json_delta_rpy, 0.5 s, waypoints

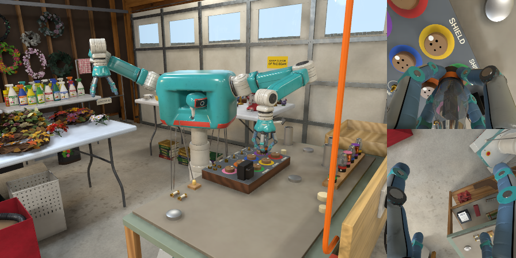R 438 -310 363, 0 0 -100, 0 100 0, 126, tips 0 -73 123, 72 0 123, 0 72 123, -72 0 123. L 376 442 136, 1 0 -100, 5 100 0, 23, tips 0 18 122, 19 0 122, 0 -19 122, -18 0 122. Base. Camera 1528 613 546, -89 -38 -27, -38 92 -4

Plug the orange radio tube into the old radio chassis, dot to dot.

{"right": {"position": {"x": 0.6, "y": 0.3, "z": -0.2}, "rotation": {"roll": -0.1, "pitch": 0.1, "yaw": -0.3}, "thumb": {"thumb_x": 0.0, "thumb_y": 0.1, "thumb_z": 0.0}, "index": {"index_x": -0.1, "index_y": 0.0, "index_z": 0.0}, "middle": {"middle_x": 0.0, "middle_y": -0.1, "middle_z": 0.0}, "ring": {"ring_x": 0.1, "ring_y": 0.0, "ring_z": 0.0}}, "left": {"position": {"x": 16.1, "y": -96.0, "z": -20.2}, "rotation": {"roll": 0.0, "pitch": -0.2, "yaw": -11.1}, "grip": 0.07, "thumb": {"thumb_x": 0.0, "thumb_y": -33.8, "thumb_z": -27.0}, "index": {"index_x": -42.9, "index_y": 0.0, "index_z": -41.9}, "middle": {"middle_x": 0.0, "middle_y": 44.0, "middle_z": -41.9}, "ring": {"ring_x": 41.9, "ring_y": 0.0, "ring_z": -40.9}}, "base": {"forward": 0.1, "left": 0.0, "turn_left": 0.0}}
